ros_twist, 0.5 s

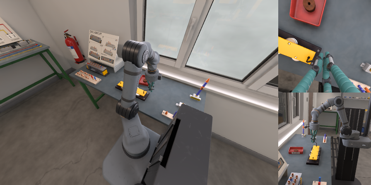R 174 -426 74, -5 -6 -100, -34 -94 7, 9. Base. Head -59 49. Camera -19 102 670, 34 -56 -75, -86 -51 0

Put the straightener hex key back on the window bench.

twist: {linear: {x: 0.017, y: -0.018, z: 0.012}, angular: {x: 0.00, y: 0.00, z: 0.25}}
gripper: {position: 0.000}
cmd_vel: {linear: {x: 0.000, y: 0.000}, angular: {z: 0.000}}
head: {pan: 0.00, tilt: 0.00}
